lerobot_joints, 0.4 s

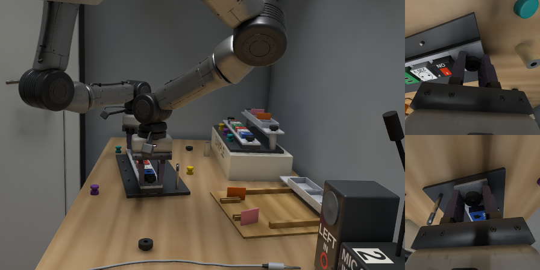R joints 59 -5 -135 99 47 -60 -134, 201 47 49, 0 0 -100, -99 14 0, 34. L joints -16 -12 36 111 0 -91 111, 222 374 50, 0 0 -100, 52 85 0, 25. Torso joints 553. Camera -14 -864 362, 35 91 -21, 94 -34 6
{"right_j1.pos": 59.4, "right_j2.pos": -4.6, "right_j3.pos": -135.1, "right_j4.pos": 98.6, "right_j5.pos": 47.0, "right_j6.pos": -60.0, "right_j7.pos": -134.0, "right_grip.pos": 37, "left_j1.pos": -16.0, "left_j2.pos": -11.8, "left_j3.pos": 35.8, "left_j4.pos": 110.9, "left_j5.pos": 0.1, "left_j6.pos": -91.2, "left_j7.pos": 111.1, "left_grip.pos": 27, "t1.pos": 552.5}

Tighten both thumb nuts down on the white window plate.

{"right_j1.pos": 61.6, "right_j2.pos": -6.7, "right_j3.pos": -137.7, "right_j4.pos": 98.7, "right_j5.pos": 48.4, "right_j6.pos": -57.7, "right_j7.pos": -142.8, "right_grip.pos": 0, "left_j1.pos": -16.2, "left_j2.pos": -11.9, "left_j3.pos": 35.7, "left_j4.pos": 111.0, "left_j5.pos": 0.0, "left_j6.pos": -91.2, "left_j7.pos": 111.0, "left_grip.pos": 0, "t1.pos": 552.5}
